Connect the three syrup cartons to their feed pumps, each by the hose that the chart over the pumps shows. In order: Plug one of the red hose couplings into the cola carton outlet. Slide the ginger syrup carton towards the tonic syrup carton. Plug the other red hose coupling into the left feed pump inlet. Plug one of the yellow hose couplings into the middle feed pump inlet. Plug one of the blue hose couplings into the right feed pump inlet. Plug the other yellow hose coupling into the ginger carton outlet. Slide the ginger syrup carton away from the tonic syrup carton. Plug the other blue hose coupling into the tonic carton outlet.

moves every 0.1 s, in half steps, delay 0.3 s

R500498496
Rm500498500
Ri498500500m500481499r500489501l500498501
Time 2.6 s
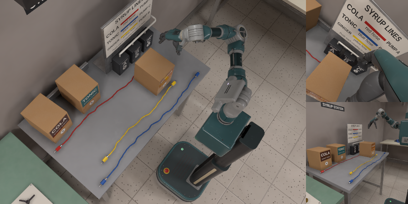C566 R549812471500600500420500559096t515488623i521606624m504606625r487607622l472604602e637801487

Ri496500500m500456485r500458494l502476507
Ri495500500m502446462r502437467l506446496
R502500496m502461457r503452448l507440467
Ri498500500m502484471l504464455
Rl501491467
Rm500499494l500501488
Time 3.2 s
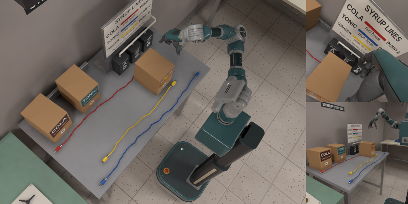C566 R549812471500600500420500559075t515488623i516605624m505551597r489548600l476560604e637801487

Rm500500495r500500495l501500495
Rl501501496 B500502501
B501509504
B502518509
B503528513
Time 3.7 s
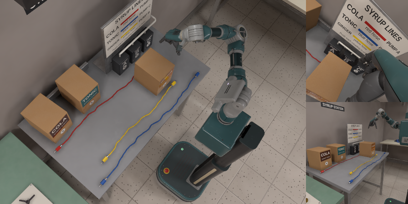C566 R549812471500600500420500559072t515488623i515606624m506543575r490540568l479538561e637801487

B504537517
B504544520
B505550523
B505556526
B505561529
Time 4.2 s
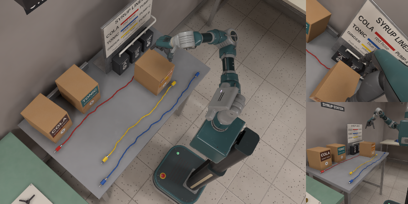C566 R535812457500600500417500556072t515488623i515606624m506543574r490540566l479539559e624801479

B505565531
B506567531
B506568532
B505568532
B505568532
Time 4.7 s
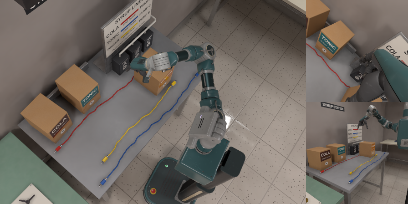C566 R504812423500600500412500547072t515488623i515606624m506543574r490540566l479539559e592801455

B506565530
B506562529
B505557527
B504551524
B504544521
